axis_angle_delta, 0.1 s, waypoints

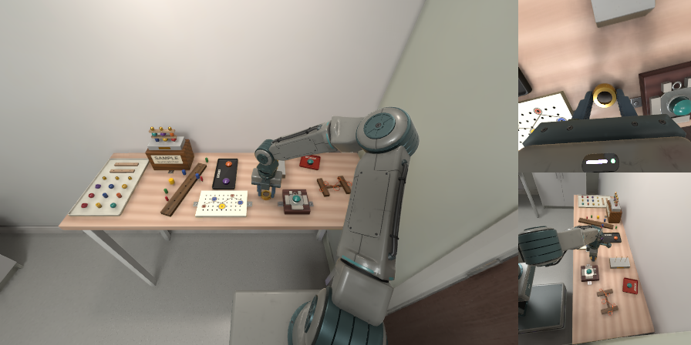R 539 120 22, 1 0 -100, -17 -99 0, 43. Head 0 46. Camera 5 150 696, 70 0 -72, 0 -100 0

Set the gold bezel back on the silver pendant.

position: -1.0 -4.0 4.0; rotation: -0.01 0.74 -0.67 0.6; gripper: 2.9
head: -0.1 0.0
